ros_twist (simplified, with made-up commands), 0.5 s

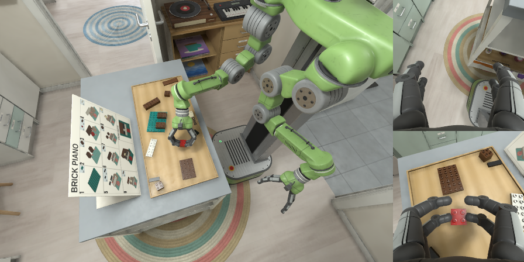R 504 99 66, 20 61 -76, 95 -32 0, 20, tips 18 -18 131, 18 18 130, -18 20 132, -18 -21 132. L 168 421 -10, 52 16 -84, 27 -96 -2, 126, tips 18 74 147, 18 -74 147, -18 -74 147, -18 74 147. Base. Camera 547 442 835, -15 -46 -88, -96 29 1

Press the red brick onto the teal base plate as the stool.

right_twist: {linear: {x: 0.108, y: -0.164, z: 0.021}, angular: {x: -0.01, y: 0.00, z: 0.00}}
right_gripper: {position: 0.020}
right_thumb: {thumb_x: 0.000, thumb_y: 0.000, thumb_z: 0.000}
right_index: {index_x: 0.000, index_y: 0.000, index_z: 0.000}
right_middle: {middle_x: 0.000, middle_y: -0.003, middle_z: -0.001}
right_ring: {ring_x: 0.000, ring_y: 0.005, ring_z: -0.003}
left_twist: {linear: {x: 0.001, y: 0.000, z: 0.000}, angular: {x: 0.00, y: 0.00, z: 0.00}}
left_gripper: {position: 0.126}
left_thumb: {thumb_x: 0.000, thumb_y: 0.000, thumb_z: 0.000}
left_index: {index_x: 0.000, index_y: 0.000, index_z: 0.000}
left_middle: {middle_x: 0.000, middle_y: 0.000, middle_z: 0.000}
left_ring: {ring_x: 0.000, ring_y: 0.000, ring_z: 0.000}
cmd_vel: {linear: {x: 0.000, y: 0.000}, angular: {z: 0.000}}
